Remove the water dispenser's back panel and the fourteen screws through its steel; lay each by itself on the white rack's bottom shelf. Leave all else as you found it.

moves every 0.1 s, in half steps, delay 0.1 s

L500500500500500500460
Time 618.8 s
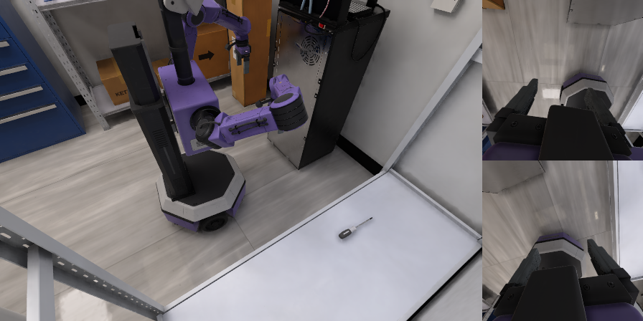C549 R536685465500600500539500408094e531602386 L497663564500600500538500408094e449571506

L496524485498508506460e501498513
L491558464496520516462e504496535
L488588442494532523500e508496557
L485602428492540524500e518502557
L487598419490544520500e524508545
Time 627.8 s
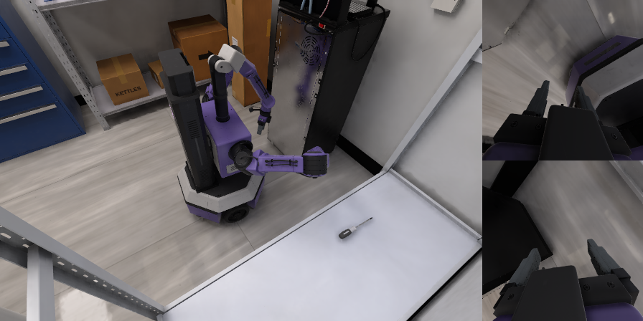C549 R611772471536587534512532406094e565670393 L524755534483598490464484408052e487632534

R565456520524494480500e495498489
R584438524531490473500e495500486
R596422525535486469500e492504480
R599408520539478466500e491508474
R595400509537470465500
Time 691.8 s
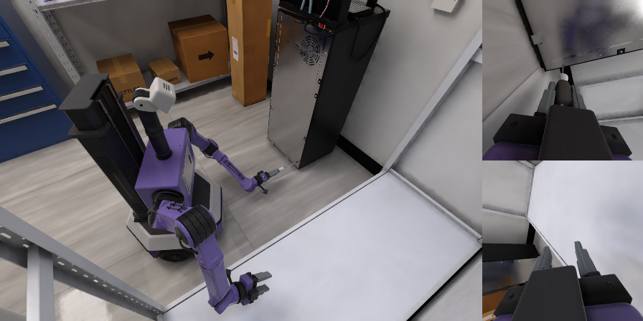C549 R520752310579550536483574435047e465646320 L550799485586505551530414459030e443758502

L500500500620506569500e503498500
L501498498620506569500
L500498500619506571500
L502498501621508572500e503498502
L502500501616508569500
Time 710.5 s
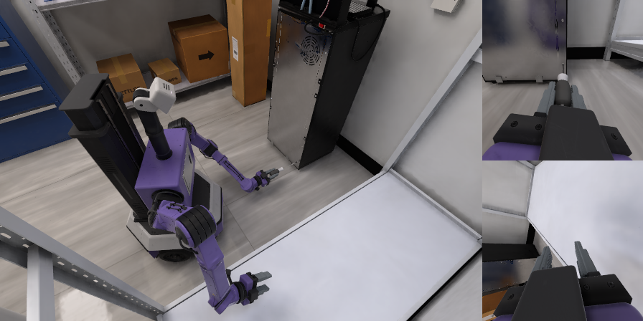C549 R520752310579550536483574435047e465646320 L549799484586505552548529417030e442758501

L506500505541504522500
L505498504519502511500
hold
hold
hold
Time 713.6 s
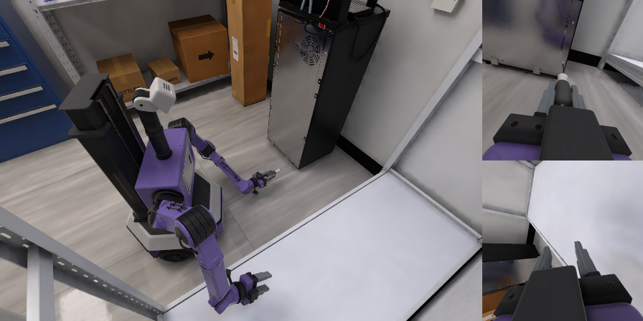C549 R520752310579550536483574435047e465646320 L544799481586505551551499414030e438760501

hold
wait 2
L500498500
R500492500e500494503 L500492500e498494499
R500480500e500482503 L500480500e498482499
R500464500e502464501 L500464500e501466498
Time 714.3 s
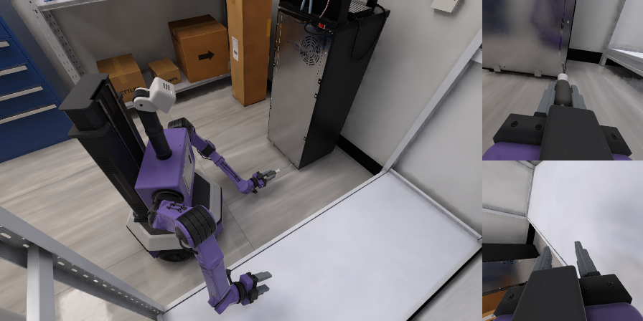C549 R520752310579550536483574435047e465646320 L544799481586505551551505414030e438760501

R500448500e500450503 L500446500e500452500
R500434500e497438508 L500432500e499442504
R500430500e497434508 L500430500e499440504
R500434500e498438503 L500434500e500440503
R500442500e500442500 L500440500e500442500
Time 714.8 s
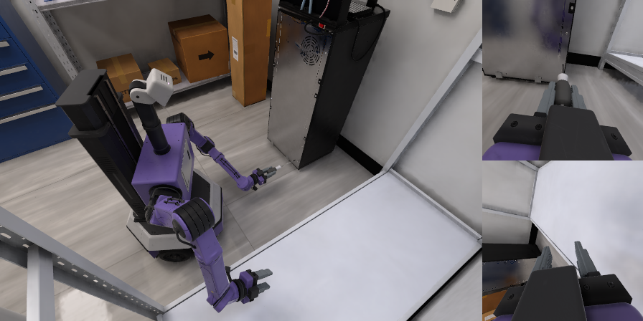C549 R520741310579550536483574435047e465637321 L544789481586505551551505414030e438751502

R500444500e501444498 L500442500e501442498
R500442500e500442500 L500440500e501442498
R500440500e499440502 L500440500e500442500
R500442500e500442500 L500442500e500442500
R500442500e500444500 L499442502e500442500
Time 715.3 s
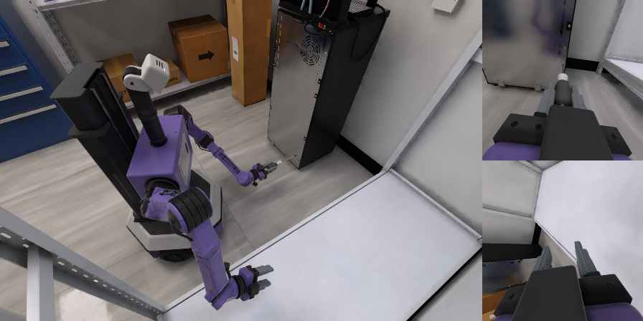C549 R520730310579550536483574435047e465625321 L544777481586505551551505414030e438739502

R500444500e501444498 L499444502e501442498
R500446500e502446497 L500446500e502442497
R500454500e504452491 L500454500e503444492
R500470500e503466492 L500468500e503460492
hold
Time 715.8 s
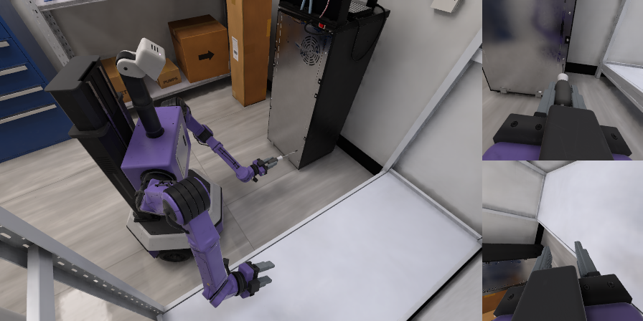C549 R520719310579550536483574435047e465614321 L544766481586505551551505414030e438728502

L500494500
hold
hold
L501498498
L502502497e514494501
L505506494501500498500e529486504
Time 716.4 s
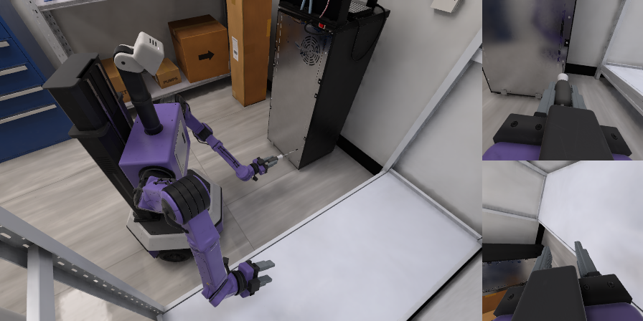C549 R520717310579550536483574435047e465612320 L544764481586505551551505414030e438725501

L507510497502500494500e547476507
L508510506503500492500e555472510
L509508514505500494500e549472511
L507502515504500495500e533480509
Le518488506
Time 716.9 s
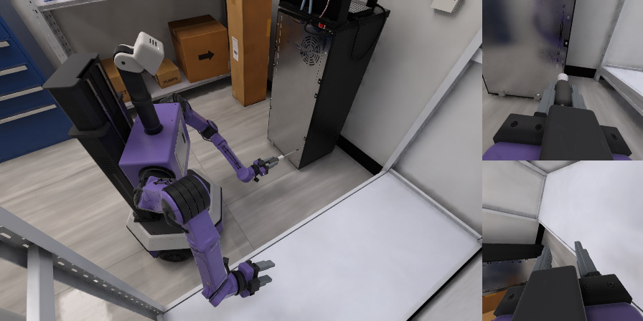C549 R520717310579550536483574435047e465612320 L545766481586501551551505414030e446721502

hold
hold
hold
hold
L511498508
L523498516
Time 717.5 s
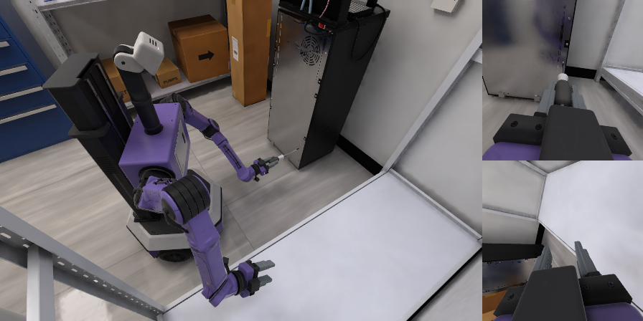C549 R520717310579550536483574435047e465612320 L545766482586500551551505414030e448719503

L529498518
L524498515
L517498510
L511500505
L508500503
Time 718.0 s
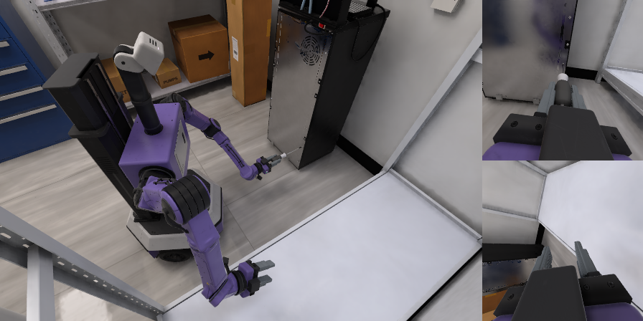C549 R520717310579550536483574435047e465612320 L550766485586500551551505414030e450718503

L506500502
L503498502
hold
hold
hold
